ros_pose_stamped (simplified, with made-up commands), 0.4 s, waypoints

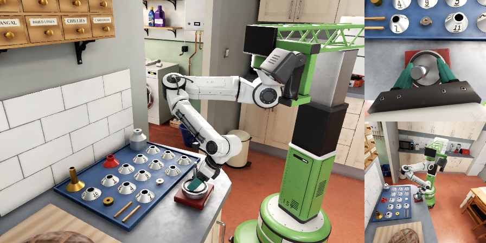R 661 -3 67, 36 -41 -84, -75 -67 0, 59. Base. Camera 1120 692 689, -46 -79 -40, -87 50 1
pose: {position: {x: 0.6609, y: -0.0033, z: 0.0668}, orientation: {x: 0.875, y: -0.392, z: 0.258, w: 0.116}}
gripper: {position: 0.0588}
base: {forward: 0.0000, left: 0.0000, turn_left: 0.000}

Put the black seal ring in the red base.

pose: {position: {x: 0.6602, y: -0.0036, z: 0.0579}, orientation: {x: 0.875, y: -0.391, z: 0.261, w: 0.117}}
gripper: {position: 0.0626}
base: {forward: 0.0004, left: 0.0004, turn_left: -0.001}
